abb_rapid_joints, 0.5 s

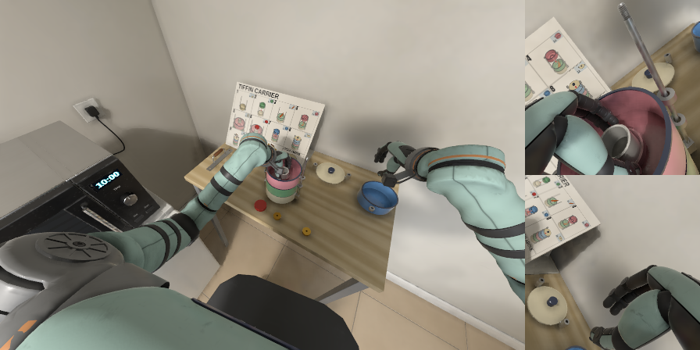R joints 43 44 -26 125 63 -103 76, 494 -154 252, 30 6 -95, 93 21 31, 25, tips 13 20 104, 17 58 105, 4 58 106. L joints 29 17 -16 107 55 -99 54, 505 104 123, 3 -22 -97, -97 22 -8, 48, tips 12 -9 105, 18 -70 106, 4 -70 106. Torso joints 354. Base. Head 20 47. Camera 84 27 592, 61 23 -75, 34 -94 -1
T_ROB_R: MoveAbsJ [42.8,44.2,-26.1,125.4,62.7,-103.4,76.2], vmax, fine, tool0;
T_ROB_R: g_MoveTo 25.3;
T_ROB_R: Set_thumb [12.8,20.1,104.1];
T_ROB_R: Set_index [17.4,57.6,104.9];
T_ROB_R: Set_middle [3.9,58.5,105.7];
T_ROB_L: MoveAbsJ [29.3,16.9,-16.0,107.2,54.7,-99.0,54.2], vmax, fine, tool0;
T_ROB_L: g_MoveTo 48.1;
T_ROB_L: Set_thumb [12.4,-9.0,104.5];
T_ROB_L: Set_index [18.0,-69.7,105.6];
T_ROB_L: Set_middle [3.5,-69.7,105.6];
Set_torso [353.8];
Set_base [0.0,0.0,0.0];
Set_head [20.0,47.2];

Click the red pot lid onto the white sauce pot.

T_ROB_R: MoveAbsJ [42.7,44.2,-26.1,125.5,62.7,-103.4,76.3], vmax, fine, tool0;
T_ROB_R: g_MoveTo 25.7;
T_ROB_R: Set_thumb [12.8,20.8,103.6];
T_ROB_R: Set_index [17.4,58.3,104.9];
T_ROB_L: MoveAbsJ [33.7,17.2,-14.0,113.2,62.9,-113.2,64.2], vmax, fine, tool0;
T_ROB_L: g_MoveTo 66.0;
T_ROB_L: Set_thumb [12.4,0.0,104.5];
T_ROB_L: Set_index [18.0,-78.8,105.6];
T_ROB_L: Set_middle [3.5,-78.8,105.6];
Set_base [0.1,0.1,0.0];
Set_head [19.9,47.2];
